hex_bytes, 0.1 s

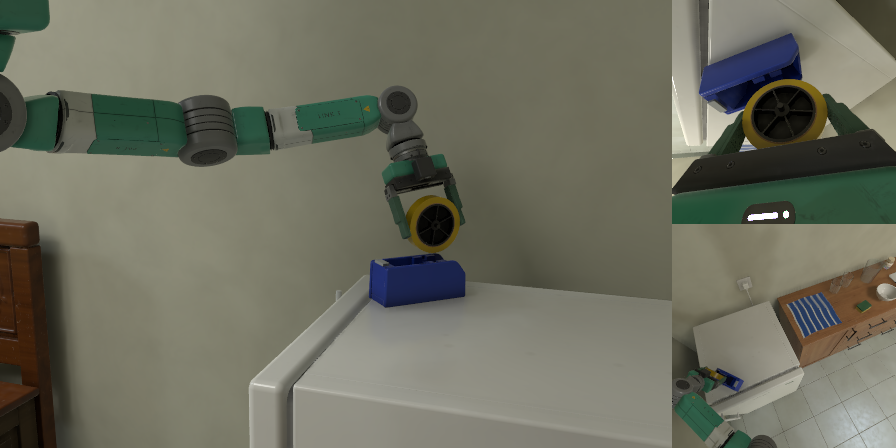R 173 241 1178, 29 88 -38, 92 -13 38, 99. Base. Camera 370, 0 20 98, 100 -1 0

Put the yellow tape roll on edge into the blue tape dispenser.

7EB7D98237ED8067DA315800800800
